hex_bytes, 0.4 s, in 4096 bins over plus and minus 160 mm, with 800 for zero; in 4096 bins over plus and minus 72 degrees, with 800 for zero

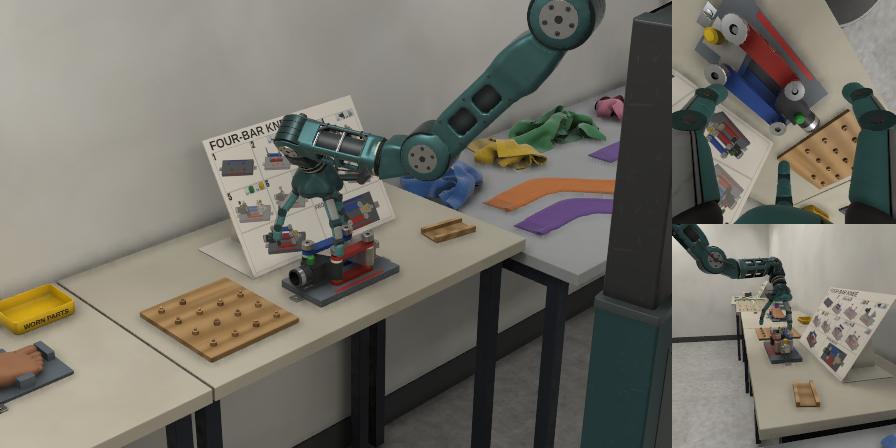R -41 932 1944, 2 100 1, -51 2 -86, 144, tips 0 -79 153, 70 41 153, -70 41 153. Base. Camera 1052, 0 42 91, 100 1 0

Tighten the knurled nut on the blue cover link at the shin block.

7DA8007FF7F38157223AF80084C8047647A98058A37A8804800800800
